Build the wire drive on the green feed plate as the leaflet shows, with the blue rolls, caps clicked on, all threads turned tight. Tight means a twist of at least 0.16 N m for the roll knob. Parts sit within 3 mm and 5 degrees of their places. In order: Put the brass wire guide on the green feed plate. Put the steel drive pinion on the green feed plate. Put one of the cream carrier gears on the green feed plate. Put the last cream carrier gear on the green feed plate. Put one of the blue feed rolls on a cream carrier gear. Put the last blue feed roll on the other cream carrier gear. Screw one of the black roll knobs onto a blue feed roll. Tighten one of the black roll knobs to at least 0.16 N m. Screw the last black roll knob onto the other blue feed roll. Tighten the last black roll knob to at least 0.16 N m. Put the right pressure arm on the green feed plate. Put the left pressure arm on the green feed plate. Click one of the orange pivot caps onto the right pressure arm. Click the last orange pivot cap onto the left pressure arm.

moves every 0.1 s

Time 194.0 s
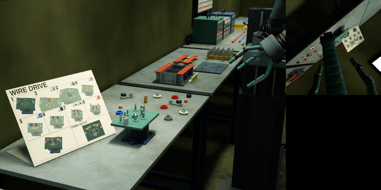C518 R605599649425565513480497402128e660507679

hold
B501500498
B504500492
B508500485
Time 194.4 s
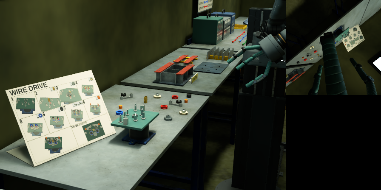C518 R603599650425565514479497402128e658507679

B512500477
B515500469
B519501461
B524502455
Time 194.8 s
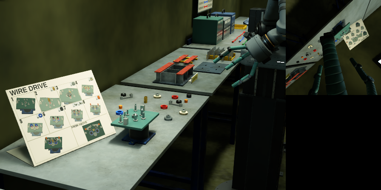C518 R588599650427565521469497405128e648507675

B528502449
B532504443
B535506437
B538508432
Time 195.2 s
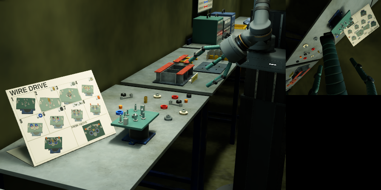C518 R563599653432565534453497412128e627507667

B540511427
B543514424
B545518421
B546521419
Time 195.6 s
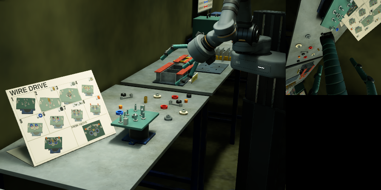C518 R538599659440565547436497423128e601507659

B545524417
B544528416
B543530415
B540532416
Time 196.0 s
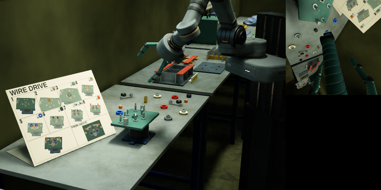C518 R514599669454565560419497442128e574507654

B537534418
B534535420
B530535423
B526535426
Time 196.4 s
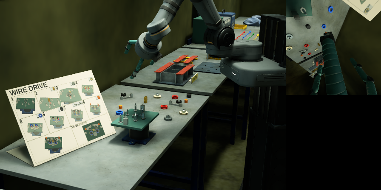C518 R497599684472565570406497465128e553507654

B522534430
B518531434
B515529440
B512526446
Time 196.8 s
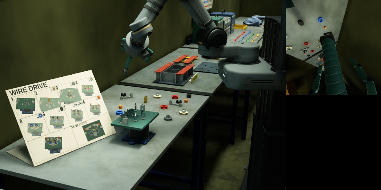C518 R492599697486565575401497484128e540507657

B510523452
B507520459
B505517466
B504513474
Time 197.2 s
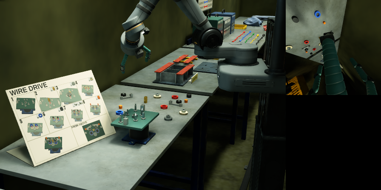C518 R491599705495565576400497496128e534507660

B502509481
B501505489
hold
hold
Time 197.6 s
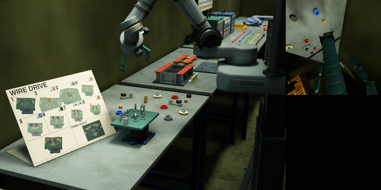C518 R491599708497565576400497499128e533507661

hold
R500502500
R500507500e500507500
R500513500e501514500
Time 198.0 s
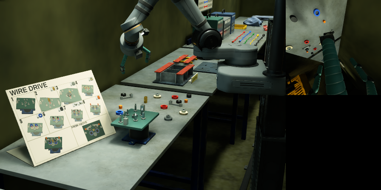C518 R492601708497565576400497499128e532508661

R500518500e501519500
R500523500e499522500
R500528500e496524499
R500525500e497523499
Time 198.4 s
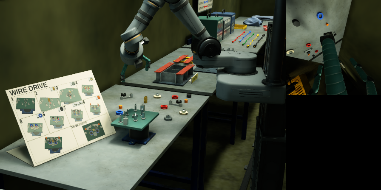C518 R492612708497565576400497499128e532518660

R499521500e500521500
R500520499e501521501
R500521500e501521501
R500521500e501521500
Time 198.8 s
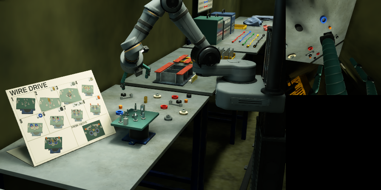C518 R491621708497565576400497499128e531527660

R500521500e501521500
R500522500e500521500
R500521500e500521500
R500521500e500521500
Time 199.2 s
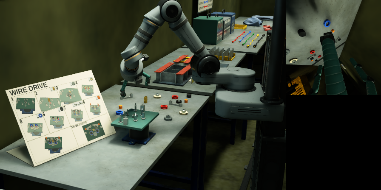C518 R492630708497565576400497499128e531536660

R500521500e500521500
R500520500e500520500
R500519500e501519500
R500517500e502519501
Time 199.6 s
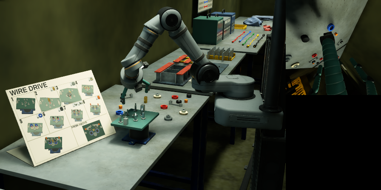C518 R492639708497565576400497499128e532545660

R500514500e504517501
R500508500e503510501
hold
R500500500
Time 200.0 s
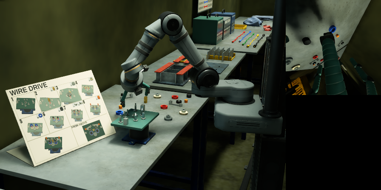C518 R491641707497565576400497498128e533550661

hold
hold
R500494500499500501460
R501488501497500502460
R503487505493501505460
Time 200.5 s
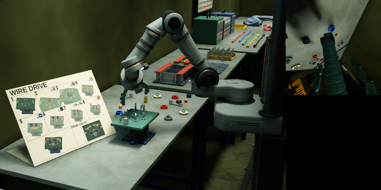C518 R491639707496566575400495498122e535548662

R504490509489502509460
R504494512486504511460
R505496513486505511460
R504498514487506512460
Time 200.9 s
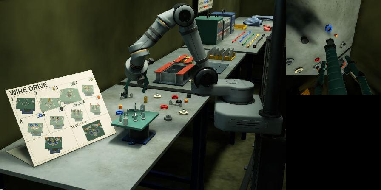C518 R493635712488578562402481505088e548541671

R504498514487507512460
R505499514487508511462
R505499513488509511500
R505500513489511511500
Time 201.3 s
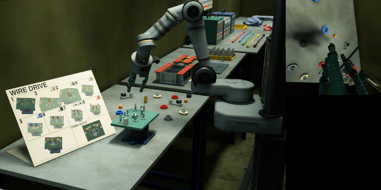C518 R495635718480585549408466522052e558538680

R505500513489511510500
R505501513489512510500
R504501513490513509500
R504501513491513509500
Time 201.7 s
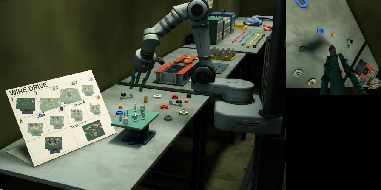C518 R497635724475589539420458543041e564538685

R504501512491514509500
R505502512491515508500
R504502512492515507500
R504502512493515507500
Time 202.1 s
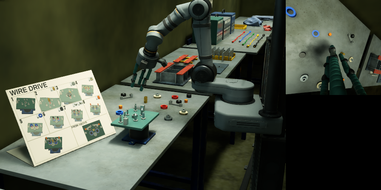C518 R499635729472590533437456565041e567537689

R504502512493516507500
R505502513494516507500
R504502512494516506500
R504502512494517506500
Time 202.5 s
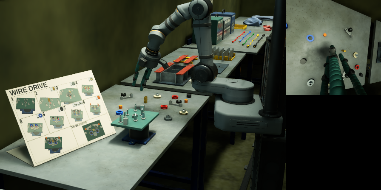C518 R501636735471590532459458581041e568537692

R503502512495517506500
R504502512495517505500
R504502511495517505500
R504503513496517505500
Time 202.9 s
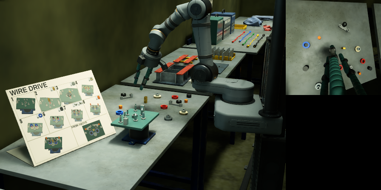C518 R502637740471590532485463592041e567538693

R504504512497517505500
R504504512497518505500
R504503513496518505500
R504504514496517504500
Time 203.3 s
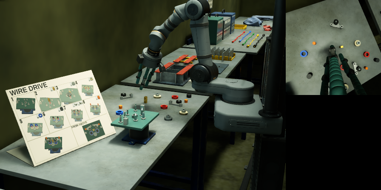C518 R504639745473590534509468594041e564538694

R505504515497518504500
R505505514497518504500
R505506514497518504500
R505507517498518503500
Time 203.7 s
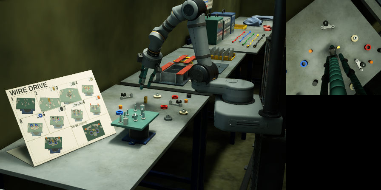C518 R506641752477591535539475589041e561539697

R505509519498518503500
R505513518498515502500
R506516517498512501500
R504518512499507500500
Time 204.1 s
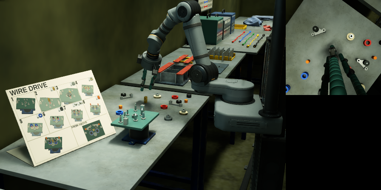C518 R508646760483591537559480578041e555542702

R502518505
R500513501
R500507500
R500503500
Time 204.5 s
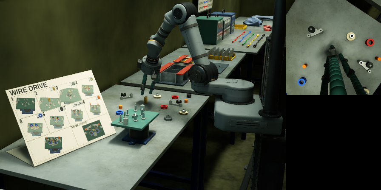C518 R509652761484592537561480577041e552544705

hold
hold
hold
hold
R499500500500492500500
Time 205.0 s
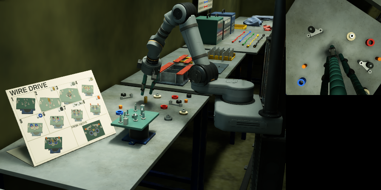C518 R509653761484591537561480577041e552544705

R498501500500484500500
R499501501500481500500
R499501501500481500500
R498502500499481500500
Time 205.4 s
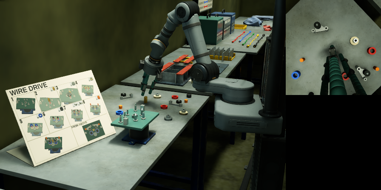C518 R508653761475591532539479589041e556543710

R498502500499481501496
R500505501499483501500
R501508502499486501492
R500512501499491500500
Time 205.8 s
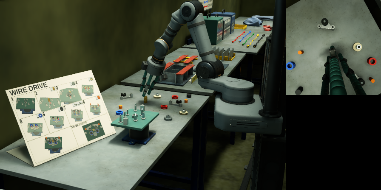C518 R508655762468591525517479596033e562543720

R500513500499496500495
R499511499
R500507499500500501500
R501503499
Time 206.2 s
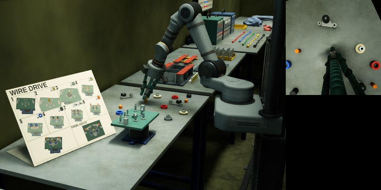C518 R508659762467591524513480597028e561545723

hold
hold
hold
hold
R500500500500500500483
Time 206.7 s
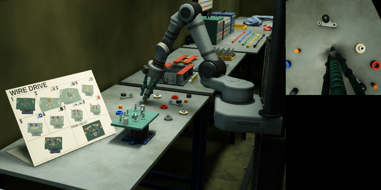C518 R508660762467591524514480597028e561545723

hold
hold
hold
hold
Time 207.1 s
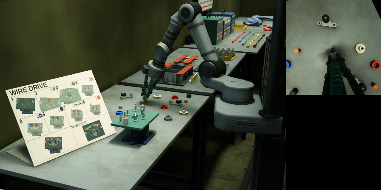C518 R508660762467591524514480597020e561545723

hold
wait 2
R499490499
R499479496
R498469484501499500500
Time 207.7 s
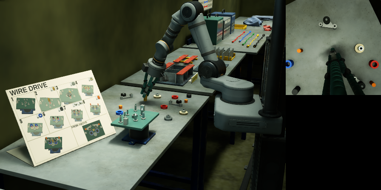C518 R508657761467591524514480597020e564543721

R497466472
R496467461501498500500
R495471454500497500500
R495476450498497500500
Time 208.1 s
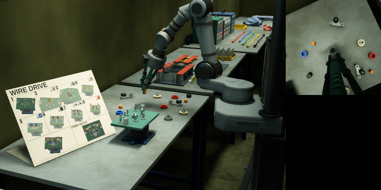C518 R506641746465591524511479597020e572538704

R494479448497496500500
R493482446496495500500
R493483445496495501500
R494485445496495501500
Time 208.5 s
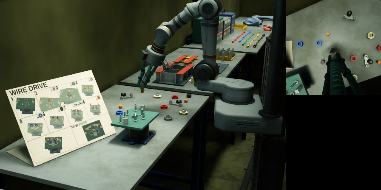C518 R503633723463591518505483598020e580537692

R494486445496495501500
R493488444496495501500
R493489444496496500500
R493491444497496500500
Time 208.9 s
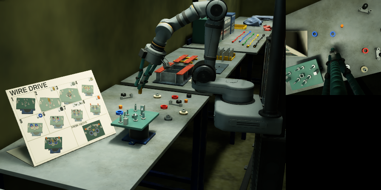C518 R501627699461591511499488599020e584538684

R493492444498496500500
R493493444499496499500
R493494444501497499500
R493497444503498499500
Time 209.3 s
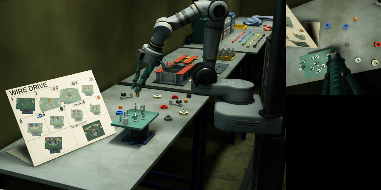C518 R498624675461592508494488599020e582538676

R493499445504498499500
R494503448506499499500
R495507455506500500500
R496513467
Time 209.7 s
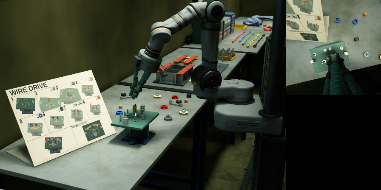C518 R495625653463592515492481598011e574537662

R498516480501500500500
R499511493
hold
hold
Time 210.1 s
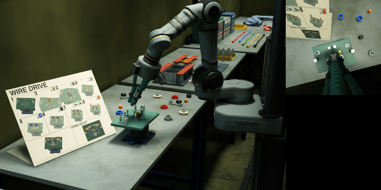C518 R495630648463591517493479598011e570537658

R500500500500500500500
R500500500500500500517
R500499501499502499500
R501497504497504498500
